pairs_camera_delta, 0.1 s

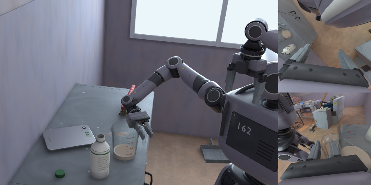R 34 187 1520, 40 66 -64, -89 12 -44, 29. L 331 2 1113, -8 91 42, 64 37 -68, 94. Camera 894, 8 -91 -42

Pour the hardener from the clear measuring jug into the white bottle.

R: position x=+0 y=+0 z=+0 rotation rx=+0.0 ry=-0.5 rz=-0.2 grip=-29
